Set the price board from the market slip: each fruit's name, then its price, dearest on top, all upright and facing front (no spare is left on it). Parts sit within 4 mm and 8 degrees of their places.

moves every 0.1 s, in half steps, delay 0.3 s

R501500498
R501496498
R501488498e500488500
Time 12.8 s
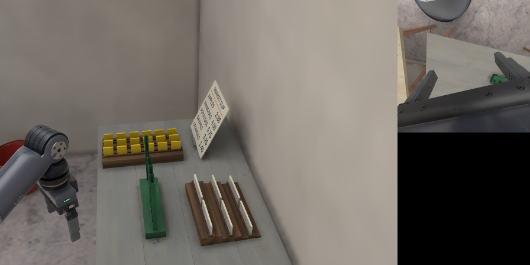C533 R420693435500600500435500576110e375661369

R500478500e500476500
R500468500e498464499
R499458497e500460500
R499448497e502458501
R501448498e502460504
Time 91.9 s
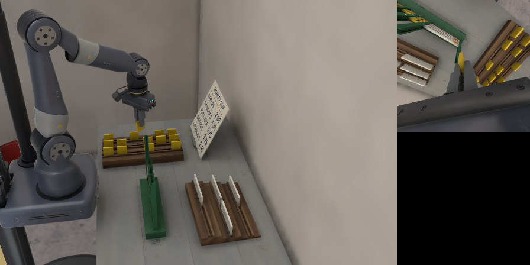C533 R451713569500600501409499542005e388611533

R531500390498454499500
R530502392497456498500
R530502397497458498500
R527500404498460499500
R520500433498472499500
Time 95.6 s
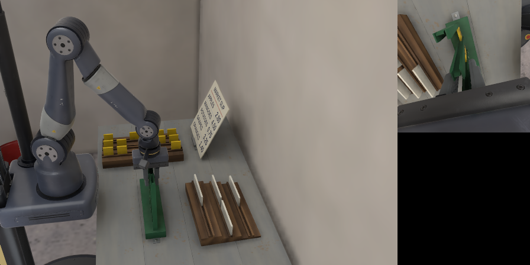C533 R462732527501600500402501483022e404612530

R482464569499524502500
R477486591500532500500
R472496605503538499500
R471502609502540501500
R470502611502542501500
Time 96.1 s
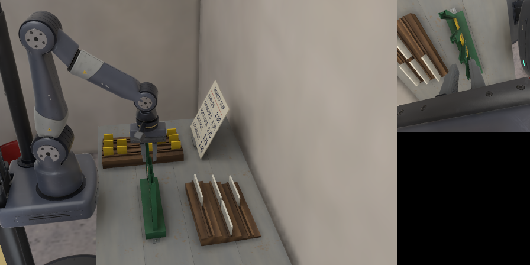C533 R459717541501600499400501499022e390611532

R471500609503540499500
R472500607503540499500
R473502610502540501500
R472504612502540501500
R471510609502540501500
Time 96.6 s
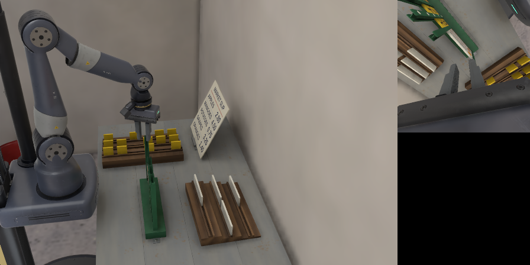C533 R452717568501600500405501532022e391611535

R471522609502540501500
R472544607503540499500
R473566603503538499500
R474580601502536501500
R476584598502534501500
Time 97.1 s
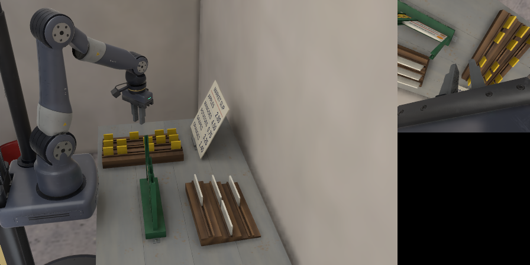C533 R444720597501600499424501565022e399613548

R475584595503534499500
R475584595503536499500
R475584595503536499500
R475584595502536501500
R477582591502534501500
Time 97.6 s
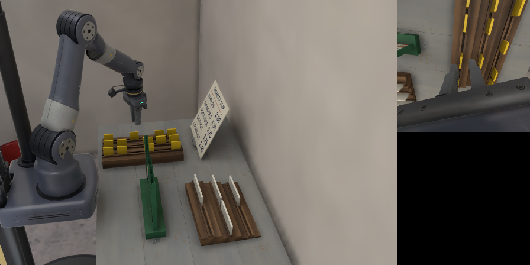C533 R436744627501600499452501588022e408625575

R479576585503532499500
R483558562503524499500
R491532534503512499500
R496514514503506499500
hold
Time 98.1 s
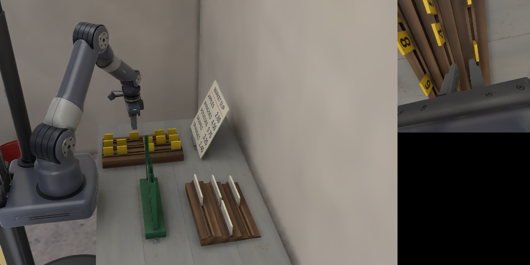C533 R431762649501600499478501598022e409643597

hold
R501498498
R501500498
R501514498
R501530498
R499538497
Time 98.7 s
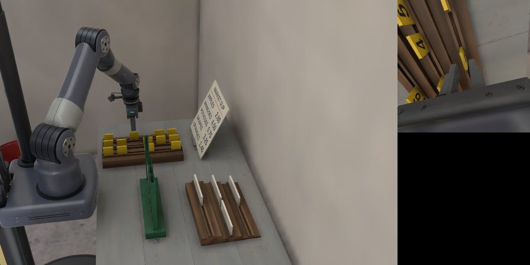C533 R430765652501600500483500598022e409645598

R499538497
R499528497
R500516500
R501506498
R499502497
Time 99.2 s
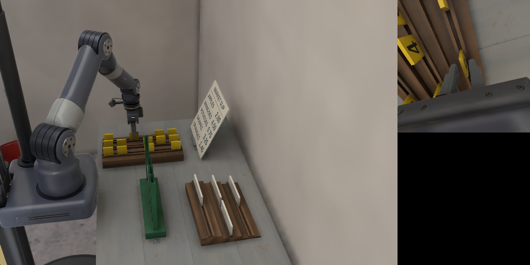C533 R430774652501600500482500598022e411650602

hold
R498498499500500500478
hold
hold
hold
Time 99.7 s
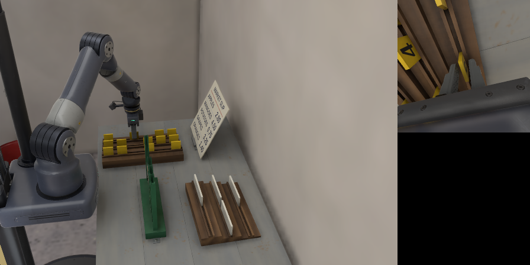C533 R430775652501600501482500598022e411651602

hold
hold
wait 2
R499490497
R499474497
R500444496500498500500
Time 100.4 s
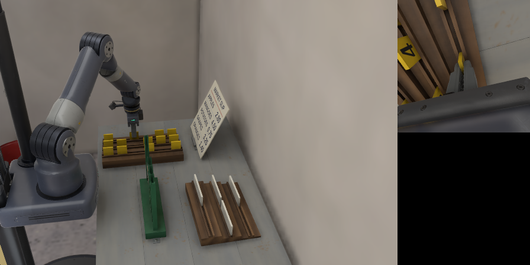C533 R430775652501600500482500598005e411651602

R502418489500496500500
R509402466499490502500
R515400441499482502500
R520406421500474500500
R522408410498470499500
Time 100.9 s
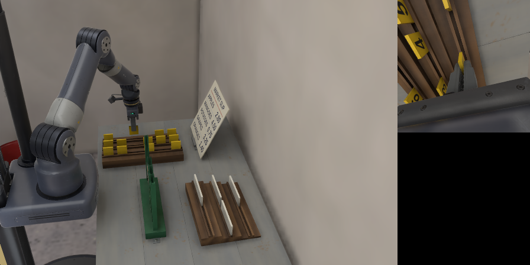C533 R430762650501600501480500598005e409639594

R524412407498470499500
R525412405500470500500
R523412404499468502500
R523412404497468501500
R524416402498468499500
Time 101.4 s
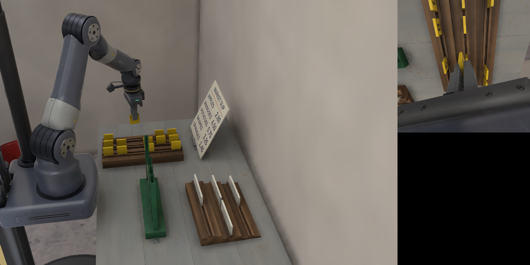C533 R437734625501600501454499589005e405621568

R526424399498468499500
R526450394498466499500
R530474389498462499500
R530490385498462499500
R529496387497464501500
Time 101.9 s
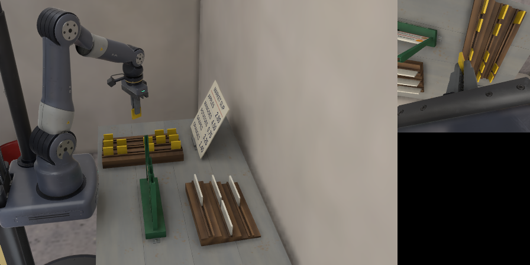C533 R443715602501600501431500573005e396612544

R529500387497462501500
R531502388498462499500
R532500386498464499500
R532500386498462499500
R530500385498462499500
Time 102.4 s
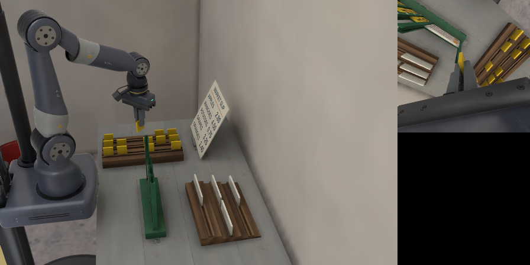C533 R450713572500600501410500544005e388611533

R531500388498464499500
R531500388498464499500
R532500386498462499500
R529500391498464499500
R528500400497468501500
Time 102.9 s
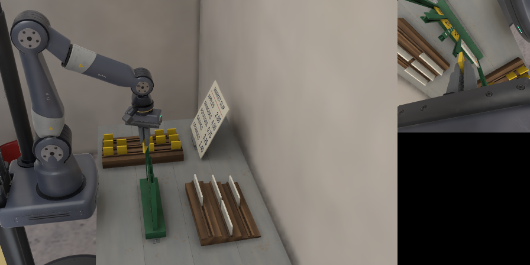C533 R458713538500600501400500508005e386611531

R521500426497476501500
R511502458498486499500
R506500483498494499500
hold
R501500498
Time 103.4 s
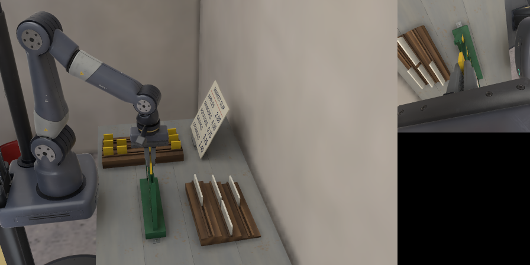C533 R464713517500600500401501483005e392611530

hold
R500502500
R500510500
R500520500
R500524500
R500526500
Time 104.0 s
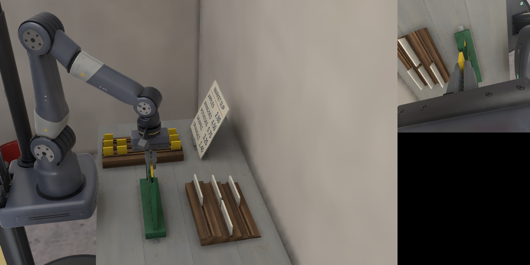C533 R464713516501600500402500482005e393611530

R500532500
R498540499
R498556499
R500570500
R500580500
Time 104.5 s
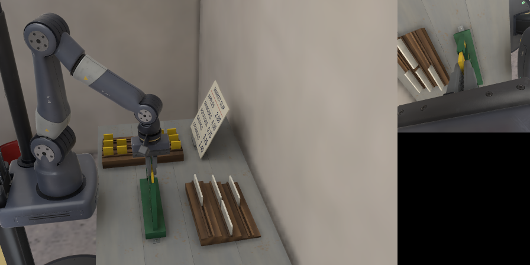C533 R464722516500600500402500482005e399612529

R498580499
R498556499
R498526499500500500517
R498508499
R500502500
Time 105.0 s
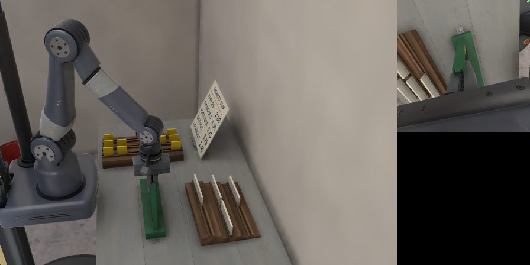C533 R464741516500600500402500482005e414615526

hold
hold
hold
hold
hold
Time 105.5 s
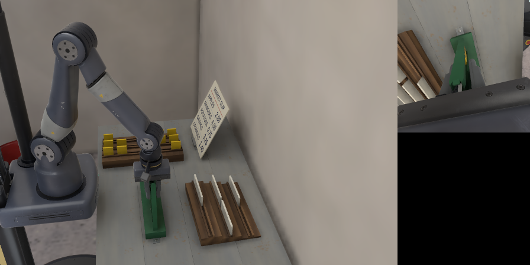C533 R464743516500600500402500482022e416616526

R498490499
R498478499
R501450498
R501424498
R502410501
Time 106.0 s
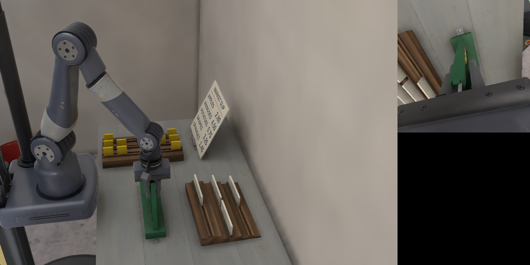C533 R464741516500600500402500482022e413615526

R506414506
R526436523
R549460539
R570486554500498500500
R581506563
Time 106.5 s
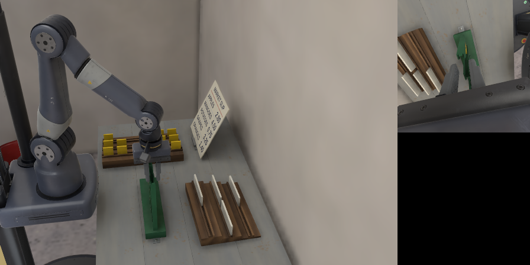C533 R465721517500600500402500482022e399612529

R584532565
R581554563
R579570562503498499500
R576576560
R575580557501498498500
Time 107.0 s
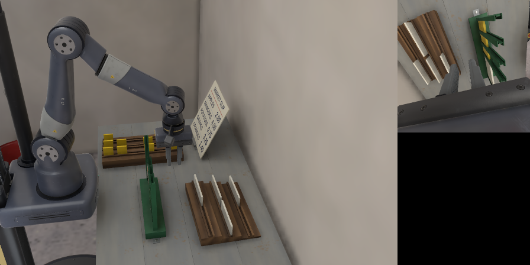C533 R485722533500600499402500481022e419617533

R575580557
R574582559
R572582555
R557580544501498498500
R543574533
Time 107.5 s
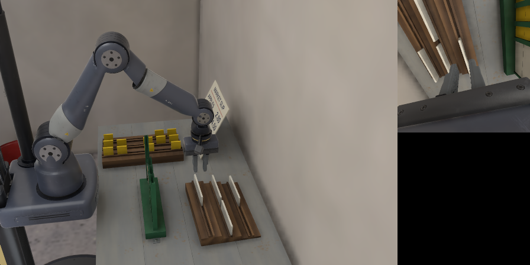C533 R507743549500600500402500480022e444633541

R523552516
R507528504
R498510499
R498502499
hold
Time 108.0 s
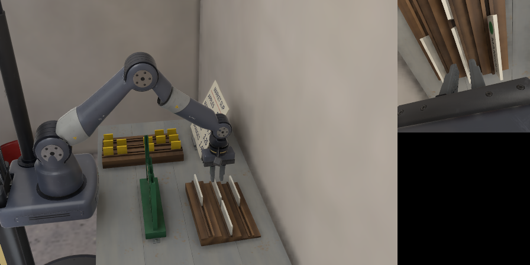C533 R519761559500600500402500479022e456647546

hold
hold
hold
R497498498
hold
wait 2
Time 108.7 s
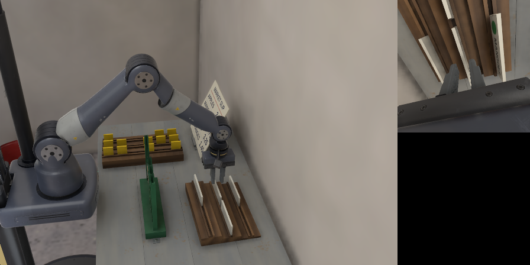C533 R518762559500600500402500479022e457647546

R498512499
R498528499
R498538499
R498538499
R498528499
R498516499
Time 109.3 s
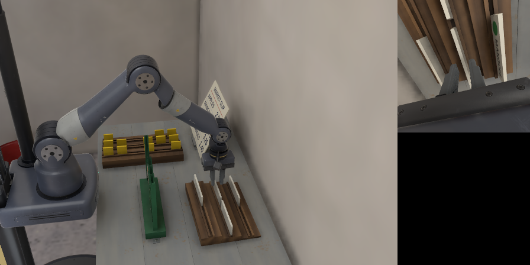C533 R518767559500600500402500479022e459650547

R498506499
hold
hold
R498498499500500500478
hold
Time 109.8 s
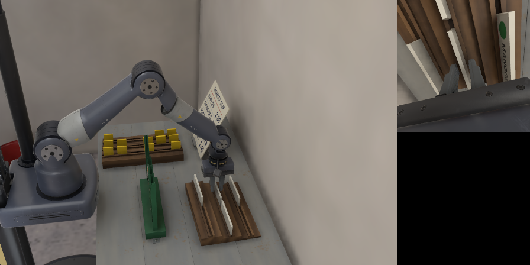C533 R519772559500600500402501479022e460653547

hold
hold
hold
hold
hold
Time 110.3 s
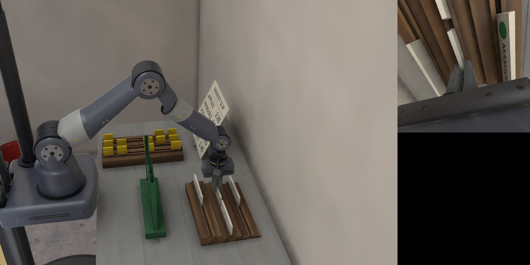C533 R519772559500600500402500479005e460653547

hold
R498488499
R498474499
R496444500500502500500
R493418500500508500500
R479402499500528500500
R463398499500552500500
R448396501500574500500
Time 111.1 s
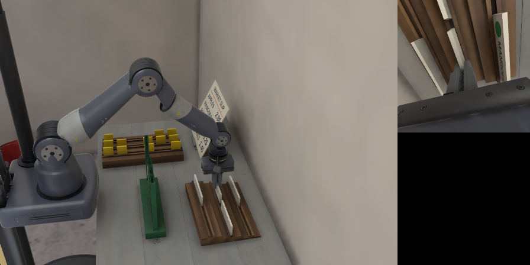C533 R518763559500600500402501480005e456646546

R438392502500590500500
R433394499502596501500
R433398499501594503500
R434400500501596503500
R433408502499596502500
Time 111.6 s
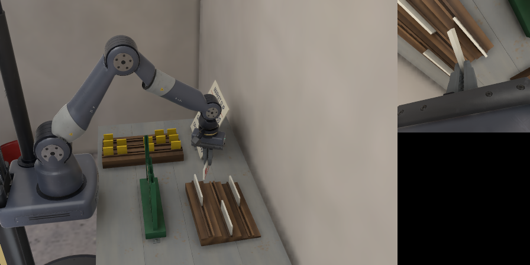C533 R506735559502600500409501541005e435626543

R434438500500594500500
R434466500500596500500
R434486500502596501500
R433494502502598501500
R434498500502596501500
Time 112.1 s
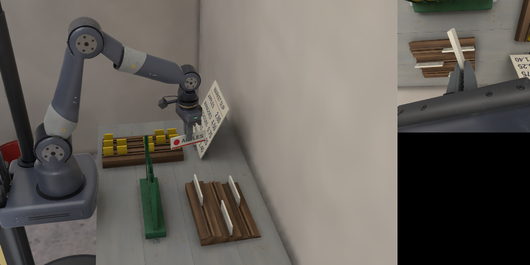C533 R486713560501600500483501599005e414616540

R436500501500596500500
R436500501500596500500
R434500500500596500500
R437498499502590501500
R443498501502584501500
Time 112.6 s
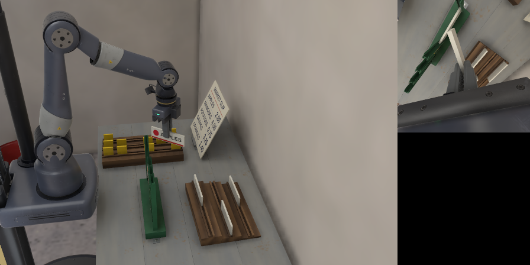C533 R469713560501600500568500573005e399612536

R462500501500558500500
R479500499499534502500
R491500499
R498500499500504500500
hold
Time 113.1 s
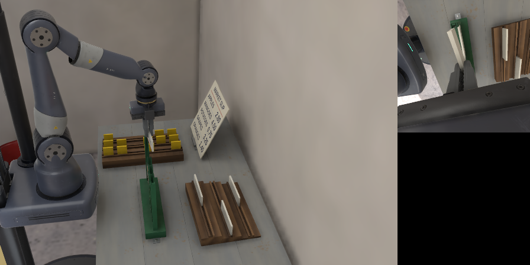C533 R456713561500600500598500519005e389611533

R498498499
R498500499
R500510500
R501520498
R501524498
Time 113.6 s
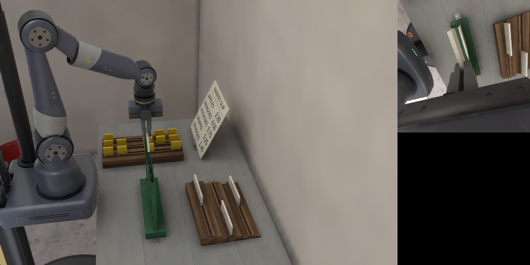C533 R456713561500600499598500517005e389611533

R498524499
R498530499
R500540500
R498556499
R498570499502500501500
